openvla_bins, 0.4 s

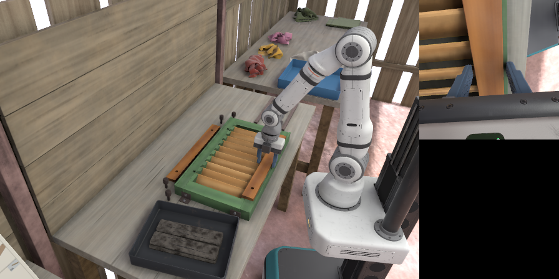R 231 91 1369, -1 81 59, 90 26 -35, 52. Base. Camera 1733, 2 -81 -58

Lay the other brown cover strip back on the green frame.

103 97 121 128 128 128 140 128 128 128
